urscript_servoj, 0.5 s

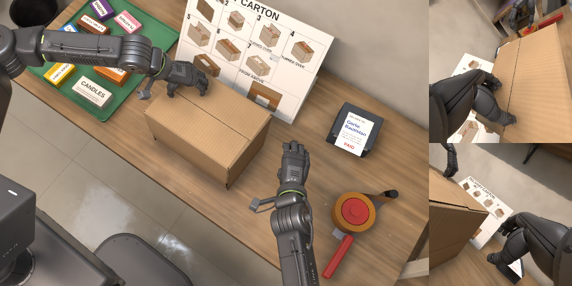R joints 50 68 -65 112 37 -21 45, 565 -218 202, 42 30 -86, 79 34 50, 48, tips 12 9 105, 18 70 105, 3 70 105, -10 70 102, -23 72 92. L joints 85 41 -87 100 77 -53 15, 554 75 225, 1 -1 -100, -68 73 -1, 64, tips 12 -1 105, 18 -78 105, 3 -78 105, -11 -78 102, -24 -79 90. Torso joints 763. Base. Camera 192 -288 1182, 29 22 -93, 60 -80 0
servoj([0.8787, 1.1886, -1.1323, 1.9535, 0.6409, -0.3584, 0.7822]) # right
rq_move(102) # right
set_thumb([0.012, 0.009, 0.105]) # right
set_index([0.018, 0.070, 0.105]) # right
set_middle([0.003, 0.070, 0.105]) # right
set_ring([-0.010, 0.070, 0.102]) # right
set_little([-0.023, 0.072, 0.092]) # right
servoj([1.4830, 0.7205, -1.5246, 1.7511, 1.3415, -0.9284, 0.2635]) # left
rq_move(51) # left
set_thumb([0.012, -0.001, 0.105]) # left
set_index([0.018, -0.078, 0.105]) # left
set_middle([0.003, -0.078, 0.105]) # left
set_ring([-0.011, -0.078, 0.102]) # left
set_little([-0.024, -0.079, 0.090]) # left
set_torso([0.763])
set_base([0.000, 0.000, 0.0000])

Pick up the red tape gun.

servoj([0.3666, 1.1118, -0.6565, 1.8858, 0.1866, -0.4955, 1.4380]) # right
rq_move(101) # right
set_little([-0.024, 0.072, 0.091]) # right
servoj([1.4722, 0.7133, -1.5330, 1.7370, 1.3437, -0.9265, 0.2546]) # left
rq_move(59) # left
set_thumb([0.015, -0.003, 0.105]) # left
set_middle([0.004, -0.076, 0.106]) # left
